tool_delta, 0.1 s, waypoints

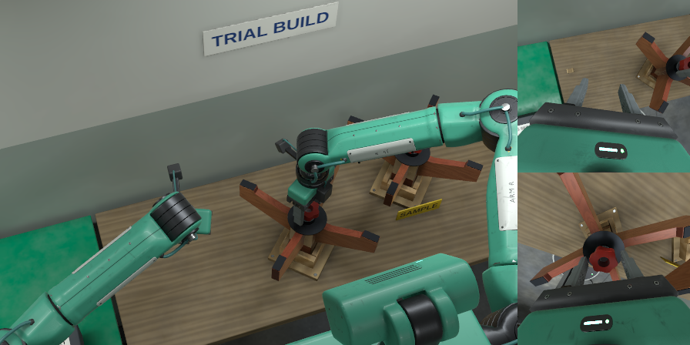R 134 1386 900, 1 100 -2, 61 1 79, 62. L -126 1297 805, 1 87 49, 100 2 -6, 58. Base. Camera 2368, 1 81 58, 100 -2 0

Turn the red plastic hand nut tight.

R501501500500500418500 L500500500 B500500500
